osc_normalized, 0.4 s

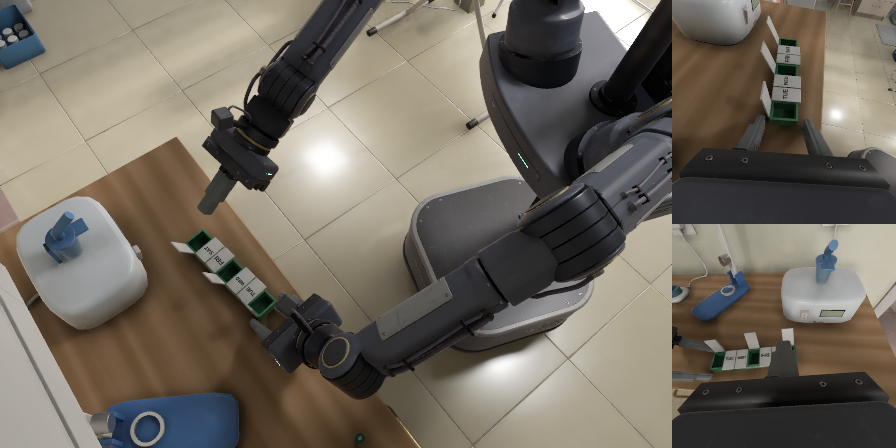R 764 49 113, 72 38 -58, 46 -89 0, 0. L 709 217 17, 37 -67 -64, -88 -48 0, 54. Camera 714 520 877, -16 -44 -88, -96 30 2

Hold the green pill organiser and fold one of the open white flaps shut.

[0.146, 0.039, -0.056, 0.012, -0.007, -0.110, 1.00, 0.019, 0.004, 0.007, -0.003, -0.003, -0.042, 0.37]
